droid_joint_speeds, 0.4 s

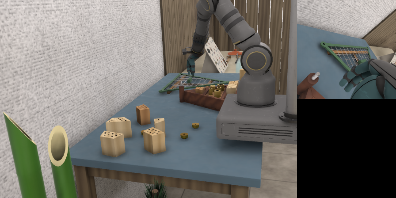R joints -2 30 -57 114 57 19 -33, 378 -354 152, 3 1 -100, 50 -87 0, 25, tips 12 21 104, 20 58 105, 5 58 105. Torso joints 583. Base. Camera 19 1157 491, 36 -89 -28, -93 -35 -8

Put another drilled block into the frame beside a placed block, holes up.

[0.04, -0.50, 0.53, 0.34, 0.05, -0.19, -0.75, 0.27, 0.000, -0.042, 0.000, 0.000, 0.043, 0.000, 0.000, 0.043, 0.000, 0.000, 0.000, 0.000, 0.000]
